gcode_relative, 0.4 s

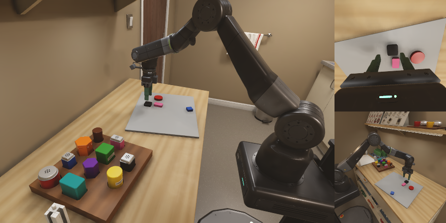R 628 -329 72, 0 1 -100, 2 -100 -1, 56. Camera 384 537 497, 13 -86 -50, -98 -20 8

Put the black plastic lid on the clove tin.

G91 G1 X1.0 Y-6.4 Z-13.3
